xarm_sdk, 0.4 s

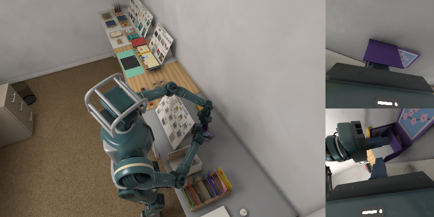R 500 213 93, 27 85 -46, -14 -44 -89, 0. L 549 252 31, -16 -7 -98, 45 -89 -1, 0. Base. Camera 169 -608 1297, 7 65 -75, 98 -17 -6
right.set_servo_cartesian([500.4, 212.9, 92.8, -117.5, 0.1, -17.6])
right.set_gripper_position(0)
left.set_servo_cartesian([549.4, 251.6, 30.8, -179.6, 10.0, 26.8])
left.set_gripper_position(0)
base.move(0.0, 0.0, 0.0)

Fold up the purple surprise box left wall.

right.set_servo_cartesian([499.9, 211.4, 84.5, -118.7, 0.2, -17.7])
right.set_gripper_position(3)
left.set_servo_cartesian([551.0, 249.2, 17.4, -180.0, 9.7, 26.8])
left.set_gripper_position(3)
base.move(0.0, 0.1, 0.0)
